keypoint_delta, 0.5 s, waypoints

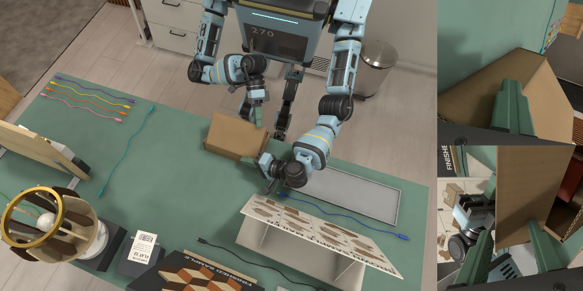R 92 901 565, 7 62 -78, -5 78 62, 40. L 39 989 459, -79 41 46, -35 -91 21, 0. Base. Camera 1913, -5 88 47, 100 6 0

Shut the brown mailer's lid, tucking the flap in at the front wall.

R499531503500507504500494495 L500500500501500502501500502 B500500500
